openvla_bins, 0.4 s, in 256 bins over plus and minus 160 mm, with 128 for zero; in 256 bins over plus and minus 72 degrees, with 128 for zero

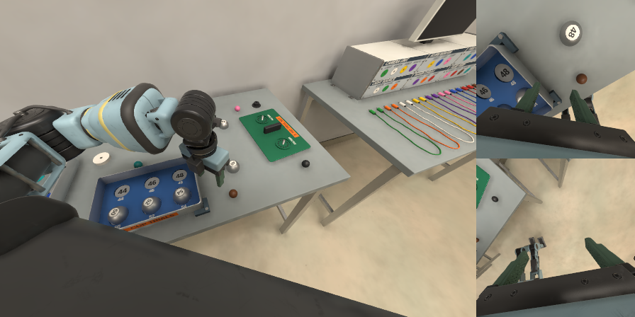R 461 5 172, 0 63 78, 97 19 -15, 110. L -80 53 455, 0 63 78, 86 39 -32, 59. Base. Camera 1287, 0 -63 -78

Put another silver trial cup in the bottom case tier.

128 128 128 128 128 128 255 128 128 128 128 128 128 136 143 94 111
